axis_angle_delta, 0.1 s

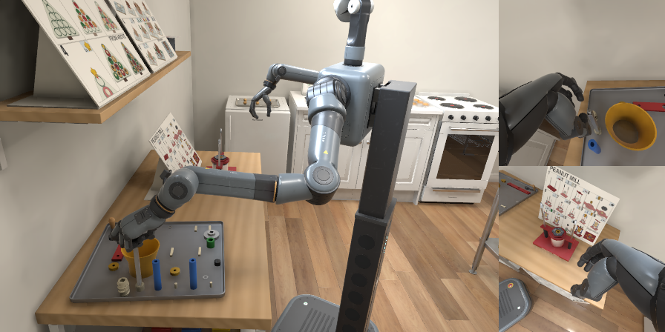R 514 -256 273, -32 13 -94, 83 51 -21, 40, tips 17 18 124, 26 75 125, 6 75 124, -15 75 121. L 375 726 172, 30 -16 -94, -48 -88 0, 14, tips 18 -25 107, 26 -67 109, 6 -44 75, -13 -40 67. Base. Camera -257 1271 739, 44 -81 -40, -87 -49 3

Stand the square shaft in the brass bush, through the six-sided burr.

right position: 0.0 0.0 0.0; gripper: 4.0; thumb: 0.0 0.0 0.0; index: 0.0 0.0 0.0; middle: 0.0 0.0 0.0; ring: 0.0 0.0 0.0
left position: 0.0 0.0 0.0; rotation: 0.32 -0.03 0.95 0.2; gripper: 1.3; thumb: 0.0 0.0 0.0; index: 0.0 0.0 0.0; middle: 0.0 0.0 0.0; ring: 0.0 0.0 -0.1
base: 0.0 0.0 0.0
